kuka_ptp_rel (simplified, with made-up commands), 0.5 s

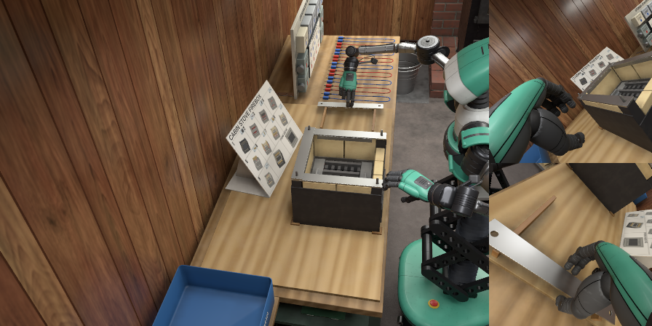R joints 112 64 -117 62 139 -83 -103, 513 -427 56, 7 0 -100, -2 100 -1, 43, tips 15 18 124, 24 76 126, 6 75 125, -10 40 66, -21 39 59. L joints 111 127 -67 109 146 -73 -44, 297 462 338, 48 -33 -82, -67 46 -58, 42, tips 15 -18 125, 22 -75 126, 4 -75 125, -13 -76 122, -28 -77 109. Torso joints 238. Base. Camera 349 1576 1360, 26 -73 -63, -96 -25 -11

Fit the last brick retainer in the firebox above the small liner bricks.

R: PTP_REL {A1 -1.64, A2 -0.03, A3 0.36, A4 0.63, A5 0.01, A6 1.59, A7 -0.33}
R: GRIP(42.5)
